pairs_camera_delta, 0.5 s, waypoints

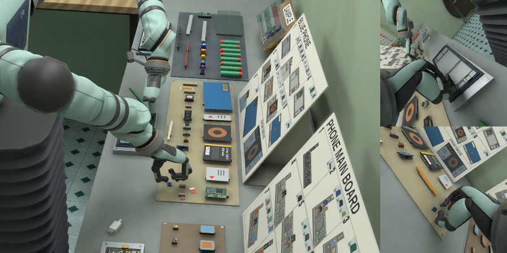R -41 125 1411, -5 86 51, 98 -5 18, 5, tips 15 27 90, 15 53 91, 5 37 62. L -104 -24 1639, -5 86 51, 4 -51 86, 2, tips 16 -28 90, 16 -49 91, 5 -38 52. Base. Camera 853, 5 -86 -52

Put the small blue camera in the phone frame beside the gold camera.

R: position x=-3 y=+7 z=+14 rotation rx=+0.6 ry=-1.4 rz=-0.7 grip=+1 thumb thumb_x=+0 thumb_y=+0 thumb_z=+0 index index_x=+0 index_y=+0 index_z=+0 middle middle_x=+0 middle_y=+0 middle_z=-1 | L: position x=-1 y=+7 z=+3 rotation rx=-0.3 ry=+0.9 rz=-0.6 grip=-2 thumb thumb_x=+1 thumb_y=-5 thumb_z=-2 index index_x=+0 index_y=+4 index_z=-2 middle middle_x=+0 middle_y=+0 middle_z=+0 | base forward=+0 left=+0 turn_left=+0.0
